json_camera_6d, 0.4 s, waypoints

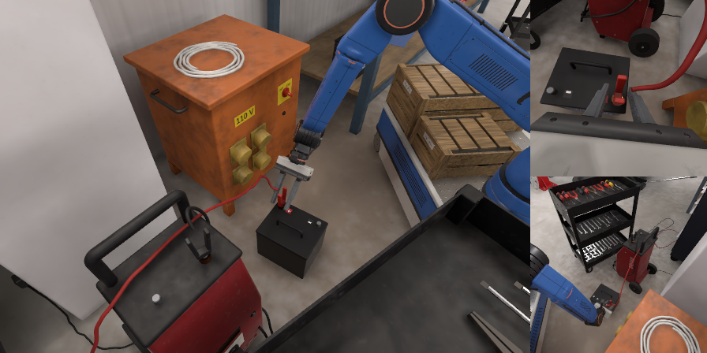R 56 100 1135, -34 92 21, -84 -40 37, 46. Camera 1122, -1 -67 -74
{"arm": {"position": [0.056, 0.100, 1.135], "rotation": [-0.421, 0.050, -0.906, -0.840, -0.398, 0.368], "gripper": 0.046}}

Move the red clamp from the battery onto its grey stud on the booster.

{"arm": {"position": [0.056, 0.099, 1.135], "rotation": [-0.422, 0.052, -0.905, -0.840, -0.398, 0.369], "gripper": 0.000}}
